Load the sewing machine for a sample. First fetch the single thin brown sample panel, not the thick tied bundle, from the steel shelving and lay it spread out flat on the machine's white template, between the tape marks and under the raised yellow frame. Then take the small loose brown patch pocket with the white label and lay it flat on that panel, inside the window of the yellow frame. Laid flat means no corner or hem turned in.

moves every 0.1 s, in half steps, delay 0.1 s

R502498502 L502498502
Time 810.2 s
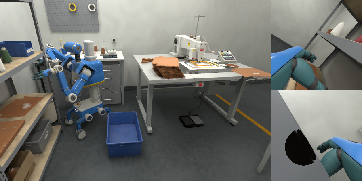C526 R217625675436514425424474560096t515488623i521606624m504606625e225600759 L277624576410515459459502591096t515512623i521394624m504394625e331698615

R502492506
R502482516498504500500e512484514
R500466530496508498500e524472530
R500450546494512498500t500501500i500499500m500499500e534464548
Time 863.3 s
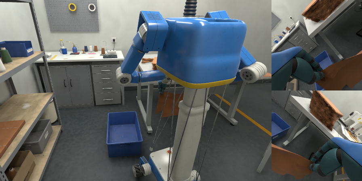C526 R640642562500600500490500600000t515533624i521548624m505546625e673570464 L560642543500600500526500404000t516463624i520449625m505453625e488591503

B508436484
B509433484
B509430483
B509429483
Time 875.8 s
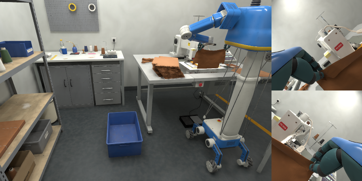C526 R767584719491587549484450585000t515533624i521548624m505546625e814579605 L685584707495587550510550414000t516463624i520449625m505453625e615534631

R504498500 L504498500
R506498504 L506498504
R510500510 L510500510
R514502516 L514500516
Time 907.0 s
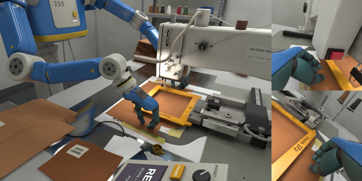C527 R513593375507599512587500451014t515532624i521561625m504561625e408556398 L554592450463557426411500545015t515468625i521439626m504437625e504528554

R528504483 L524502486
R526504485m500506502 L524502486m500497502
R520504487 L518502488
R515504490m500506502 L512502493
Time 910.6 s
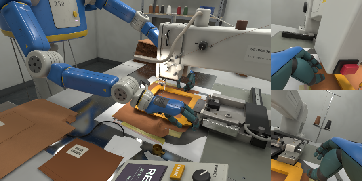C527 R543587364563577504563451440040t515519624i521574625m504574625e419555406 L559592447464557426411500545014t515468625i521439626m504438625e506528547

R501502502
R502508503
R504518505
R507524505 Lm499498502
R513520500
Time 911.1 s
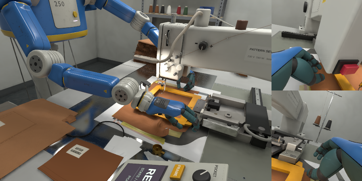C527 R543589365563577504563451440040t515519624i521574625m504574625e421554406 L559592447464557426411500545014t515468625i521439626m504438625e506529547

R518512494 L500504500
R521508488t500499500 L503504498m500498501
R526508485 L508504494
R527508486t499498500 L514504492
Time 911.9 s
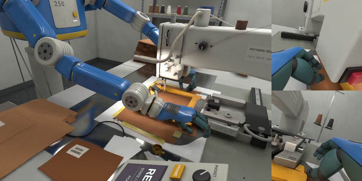C527 R552591361563577504563451440039t517521624i521574625m504574625e433541401 L563592446463557427411500545014t515468625i521439626m504440625e506529543

Rt497496500
Lm499496501
Rt496497500
R497506500
hold
Rt495497500
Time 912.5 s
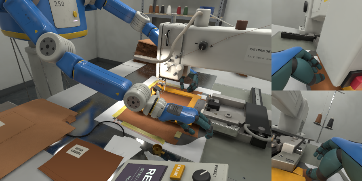C527 R552591361563577504563451439040t517519624i521574625m504574625e433540401 L563592445463557426411500545014t515468625i521439626m504438625e506529542

R496504498
R493498498 L500498500
R491486495t495497500 L500492500
R487472493 L498486504
R473460491500498503500t498497500i500502500m500502500 L486482511m500498501
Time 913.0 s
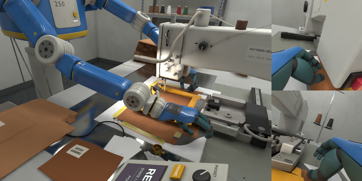C527 R552589360563578504563452440042t512517624i521574625m504574625e430543401 L564592445464557427410500545016t515468625i521439626m503436626e507528543

R444458488497498510500t502500500 L463482524m501501500
R419460488497498515500t503498500i500504500m500504500 L443486538m501503500
R400462487496496521500 L428488544m500503499
R396466488497496525500t502496500i500505500m501505500 L423492548m500502499
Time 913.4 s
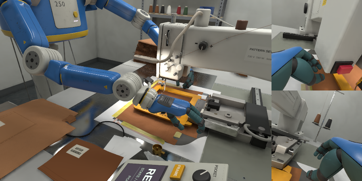C527 R538582357555583504568457441048t514515624i521578625m504578625e416552398 L555589452464558427410500544015t515468625i521439626m504438626e505525556

R395468486497494525500 L420494548
R396472485497494525500t501495500i500505500m500505500 L424494545
R395474484497494525500 L425492544
R394478479497496525500t500495500i500505500m500505500 L428490542
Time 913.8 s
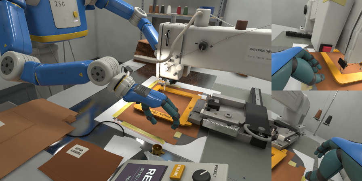C527 R517577355540592503577468444057t515511624i521583625m504583625e400555391 L540589461464558427410500544014t515468625i521439626m504439625e500523571

R392484470497496525500 L435486537
R392492463497496525500t500495500i500505500m500505500 L441482532
R392498458497496525500m500503500 L446476525
R393502455497496525500t500495500i500505500m500504500 L449476523
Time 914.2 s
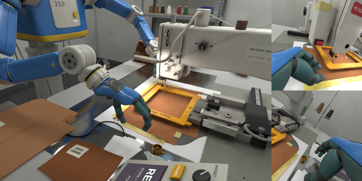C527 R496576349524597502582481447067t515506624i521588625m504588625e386552384 L529586468464558427410500544014t515468625i521439626m504439625e495520581

R393502455497494525500i500503500m500503500 L451474521
R394502456499494524500t500495500i500504500m500505500 L451476521
R396502455499496524500t500497500 L452474520
R411502461498498520500t500497500i500503500m500503500 L460478517
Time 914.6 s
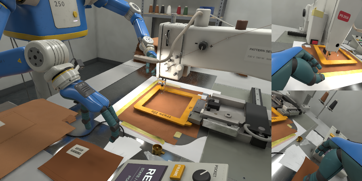C527 R475577340508600501586494450077t515501624i521592625m504593625e373547379 L520581472464558427410500544014t515468625i521439626m504439625e491517587

R431502471497498515500 L468482515
R456502484499498511500 L480488511
R481498492
hold
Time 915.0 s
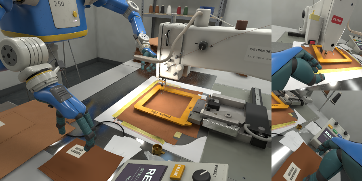C527 R464578336500600500587500451080t515499624i521594625m504594625e367543377 L515579474464558427410500545014t515468625i521439626m504439625e489515590

hold
hold
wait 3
R497496502 L500498503
hold
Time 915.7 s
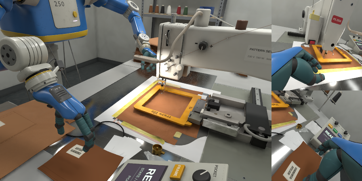C527 R465577336500600500587500451080t515499624i521594625m504594625e367543377 L515579474463557427411500545014t515468625i521439626m504439625e489515590

hold
R498498501
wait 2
R498496501
Re501504494 Le506498501
R498494501e501510492 Le508498501
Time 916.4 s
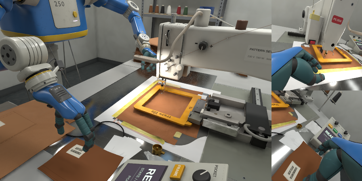C527 R464577336500600500587500451080t515499624i521594625m504594625e367544377 L515579474463557427411500545014t515468625i521439626m504439625e489515590

Re503518490 Le508500501
Re504520492 L497494500e507500502
Re503524490 Le508500504
Re504526489 Le508502504
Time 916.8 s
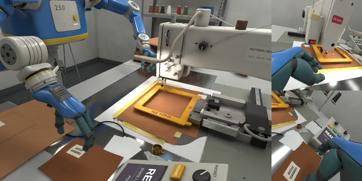C527 R464577336500600500587500451080t515499624i521594625m504594625e367547375 L515579474464557427411500545014t515468625i521439626m504439625e491515591

Re506528488 Le507502502
Re506528488 Le507502502
Re506528488 Le507502502
Re507528487 Le504502502
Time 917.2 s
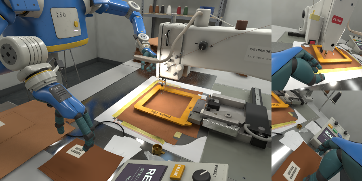C527 R464577336500600500587500451080t515499624i521594625m504594625e368553373 L515579474463557427410500545014t515468625i521439626m504439625e492516592

Re507528487 Le504502502
R498498501e507526487 Le503504500
Re507522489 L498498501e500502500
Re507518492 Le500502500
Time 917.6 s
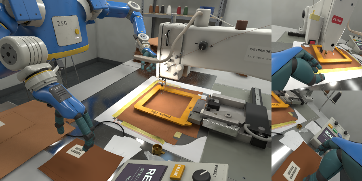C527 R464577336500600500587500451080t515499624i521594625m504594625e369558370 L515579474464557427410500545014t515468625i521439626m504439625e492516592

hold
R498498501e503510498 Le500504500
hold
hold
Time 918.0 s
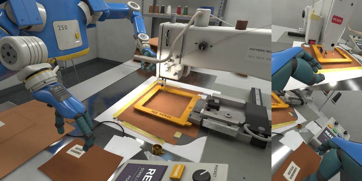C527 R464577336500600500587500451080t515499624i521594625m504594625e369560370 L515579474463557427410500545014t515468625i521439626m504439625e492517592

hold
hold
R497512502
R494530502500498500500
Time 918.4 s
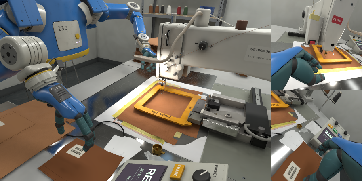C527 R464578336500600500587500451080t515499624i521594625m504594625e369560370 L515579474463557427411500545014t515468625i521439626m504439625e492517592

R492556503500496500500
R491570502500494497500
R494566502
R496550501500498500500
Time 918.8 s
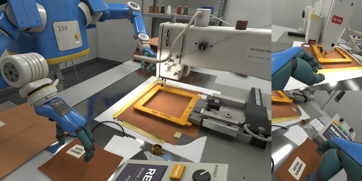C527 R463590336501600500589500454080t515499624i521594625m504594625e366565373 L515579474463557427411500545014t515468625i521439626m504439625e492517592

R498530501
R498518501
R498508501
hold
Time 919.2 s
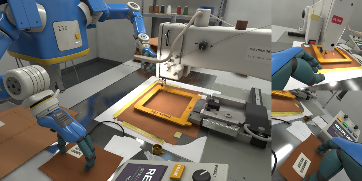C527 R463594336501600500589499454080t515499624i521594625m504594625e366566375 L515579474463557427411500545014t515468625i521439626m504439625e492517592

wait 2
Rt500505500i500495500m500495500
hold
Rt500505500i500495500m500494500
Rt500505500i500495500m500495501
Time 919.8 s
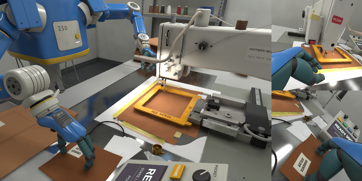C527 R463594336500600500589499454072t515503624i521590625m504590625e366566374 L515579474463557427411500545014t515468625i521439626m504439625e492517592

Rt500505500i500495500m500495501
Rt500505500i500494500m500495500
R497506500t500505500i500495500m500495500
Rt500505500i500495500m500495500
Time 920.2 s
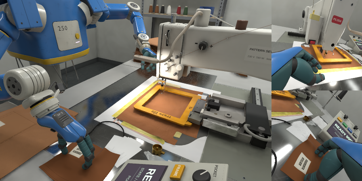C527 R463594336501600500589499454063t515507624i521584625m504585625e366566375 L515579474463557427411500545014t515468625i521439626m504439625e492517592

Rt500505500i500495500m500495500
Rt500505500i500495500m500495500
Rt500505500i500495500m500495500
Rt500505500i500495500m500496500
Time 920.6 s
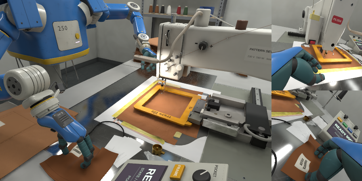C527 R463594336501600500589499454054t515511624i521580625m504579625e366566374 L515579474463557427411500545014t515468625i521439626m504439625e492517592

Rt501505500i500495500m500496500
Rt501505500i500495500m500496500
Rt501505500i500495500m500496500
Rt500500501i500495500m500496500
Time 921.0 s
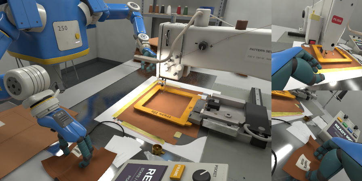C527 R463594336501600500589499454045t515515624i521575625m504574625e366566374 L515579474463557427411500545014t515468625i521439626m504439625e492517592

Rt500499500i500495500m500496500
Ri500495500m500496500
Ri500495500m500496501
Ri500495500m500496500
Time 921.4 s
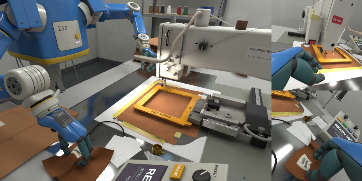C527 R464594336501600500589499454040t515515624i521570625m504570625e366566374 L515579474463557427411500545014t515468625i521439626m504439625e492517592

Ri500495500m500496500
Ri500495500m500495500
Ri500495500
Ri500495500m500496500
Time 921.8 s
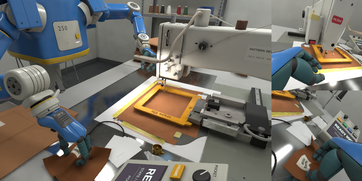C527 R464594336501600500589499454035t515514624i521564625m504564625e366566374 L515579474463557427411500545014t515468625i521439626m504439625e492517592

Ri500495500m500496500
Ri500496500m500496500
Ri500496500m500496500
Ri500496500m500496500
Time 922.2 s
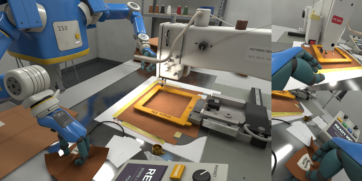C527 R464594336501600500589499454030t515514624i521559625m504560625e366566374 L515579474463557427411500545014t515468625i521439626m504439625e492517592

Ri500496500m500496500
Ri500496500m500496500
Ri500496500m500496500
Ri500496500m500496500
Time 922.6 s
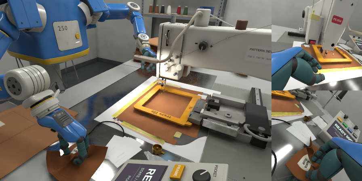C527 R464594336501600500589499454024t515514624i521553625m504555625e366566374 L515579474463557427411500545014t515468625i521439626m504439625e492517592

Ri500496500m500496500
Ri500496500m500496500
Ri500496500m500496501
Rm500496500
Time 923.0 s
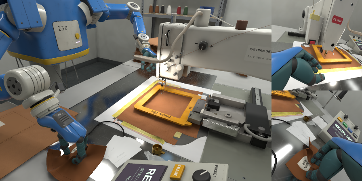C527 R464594336500600500589500454019t515515624i521548625m504549625e366566374 L515579474463557427411500545014t515468625i521439626m504439625e492517592

Rt500508500m500501500
R496504501500500500500t501515499i499496498m500500499
Rt501521497i499492496m500498498
Rt501519496i499491496m500495498
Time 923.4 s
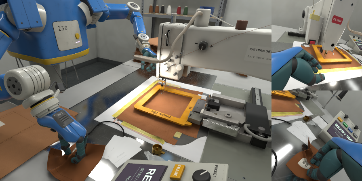C527 R463594337500600500589500454006t515525623i520545623m504548624e366566374 L515579474463557427411500545014t515468625i521439626m504439625e492517592

R499504498t501514497i499492497
hold
Rt501514497m501495499
R497504500t501516497
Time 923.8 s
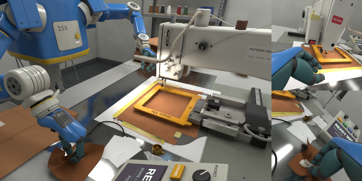C527 R463594336500600500589500454004t515526624i519544623m504546624e366566374 L515579474463557427411500545014t515468625i521439626m504439625e492517592

hold
hold
hold
Rt501516496
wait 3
Rt501511498i501497499m499502500
Rt500495501i503520505m499523504
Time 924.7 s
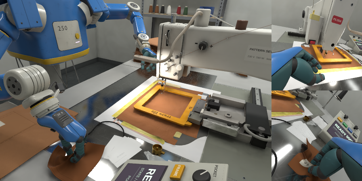C527 R463594336500600500589499454004t515526624i519545624m505546625e366566374 L515579474463557427411500545014t515468625i521439626m504439625e492517592

Rt500477501i503540504m499538503
Rt500472500i501548501m500546500
Rt500471498i500544496m501539497
Rt500487499i500532492m501527495
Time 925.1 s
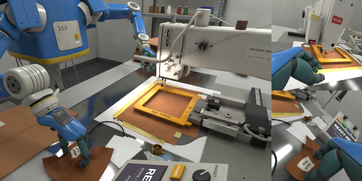C527 R463594337501600499589499454072t515502625i521588629m504591626e366566375 L515579474463557427411500545014t515468625i521439626m504439625e492517592

Rt500496500i500521490m501509498
Ri500511492m500499500
Rt500502500i500501499m500494502 L498498501
Rt500503500i500491505m499494502
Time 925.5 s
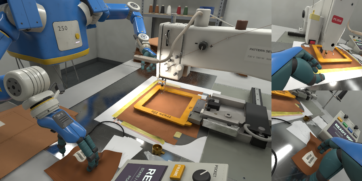C527 R463595336501600500589499454091t515497624i521606619m504599624e366567375 L515579474463557427411500545014t515468625i521439626m504439625e492517592

Ri500489506m500494502
Rt500501500m500495502
Rt500499500m500495502
Rm500496501
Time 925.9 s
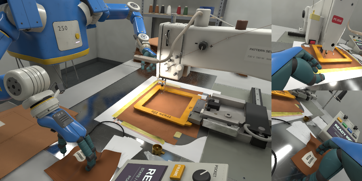C527 R464594336501600499589498454082t515498624i521596625m504596626e366566375 L515579474463557427411500545014t515468625i521439626m504439625e492517592

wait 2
R496496501
R496484501t500505500i500495500m500494500
R496466501m500495500
R494450502t500510500i500493500m500496499
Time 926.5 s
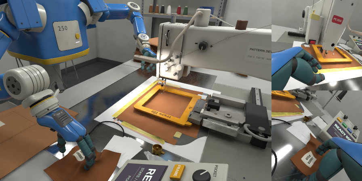C527 R463593336501600500589499454077t515500624i521593625m504591626e366565374 L515579474463557427411500545014t515468625i521439626m504439625e492517592

R494450505t500505500i500493501m500495500
R492460506t500505500m500495500
R494476505t500501500i500498500m500499500
Rt500506500i500496500m500499500
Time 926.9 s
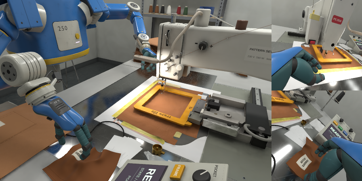C527 R462585337500600500589500454063t516507624i521586626m504586626e366563372 L515579474463557427411500545014t515468625i521439626m504439625e492517592

Rt500502500i501500500m500499500
Rt500508500i500496500m500495500
Rt500499500i500501500m500499500
R498498501500494500500t500499500i500499500m500499500
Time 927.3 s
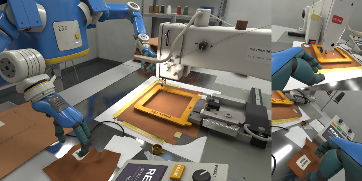C527 R462584337500600500589500454056t516512625i521583626m504583626e365563372 L515579474463557427411500545014t515468625i521439626m504439625e492517592

R497498500500482500500i500501500
R496500501500464500500t500503500i500498500m500498500
R494502502500446500500t500508499i500495499m500497499
R494504502500434500500t500502500i500499500m500499500
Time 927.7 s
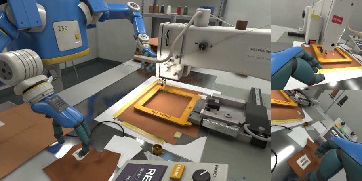C527 R462585337500600500595500469056t515512625i521583626m504583626e365561371 L515579474463557427411500545014t515468625i521439626m504439625e492517592

R494502502500428500500t500507500i500495500m500496500
R494502502500426500500t500501500i500498500m500499500
R494502502500426500500t500505500i500495500m500498500
R494504502502426499500t500498500i500499500m500498500
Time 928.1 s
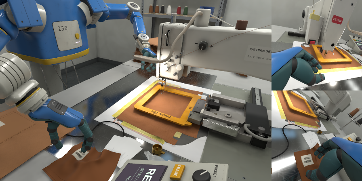C527 R461586338500600500599500516047t516517624i521578625m504580625e369558368 L515579474463557427411500545014t515468625i521439626m504439625e492517592

R494502502502426499500
R494502505500426500500t500501500i500499500m500499500
R492502503497424500500t500501500i500499500m500498500
R492506503499428498500t500502500m500499500
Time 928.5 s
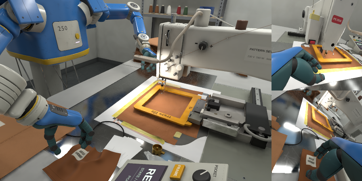C527 R460587338500600501579500561045t516517624i521577625m504578625e379554366 L515579474463557427411500545014t515468625i521439626m504439625e492517592

R494512502500436500500t500507499i500495499m500497499
R495520504500452500500t500503500i500498500m500499500
R495530504t500507499i500495499m500497499
R495530504498492501500t499497501i500502501m500500501
